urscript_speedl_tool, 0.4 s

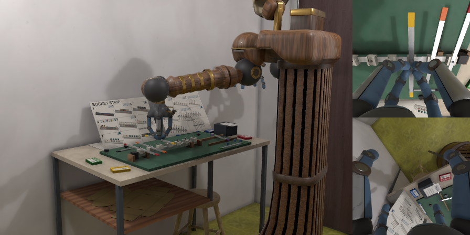R 516 255 2757, 0 100 0, -54 0 -84, 195, tips 0 -110 179, 109 0 179, 0 109 179, -109 0 179. L -89 459 2030, 0 100 0, -5 0 -100, 10, tips 0 14 178, 15 -2 178, 2 -15 178, -15 3 178. Base. Camera 573, 0 17 98, 100 0 0

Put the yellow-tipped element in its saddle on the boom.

speedl(in_tool([0.000, 0.000, 0.000, 0.00, 0.00, 0.00]), a=5) # right
rq_move(0) # right
set_thumb([0.000, 0.000, 0.000]) # right
set_index([0.000, 0.000, 0.000]) # right
set_middle([0.000, 0.000, 0.000]) # right
set_ring([0.000, 0.000, 0.000]) # right
speedl(in_tool([0.001, 0.003, 0.023, 0.00, 0.00, 0.02]), a=5) # left
rq_move(255) # left
set_thumb([0.000, 0.000, 0.000]) # left
set_index([0.000, 0.000, 0.000]) # left
set_middle([0.000, 0.000, 0.000]) # left
set_ring([0.000, 0.000, 0.000]) # left
set_base([0.000, 0.000, 0.000])
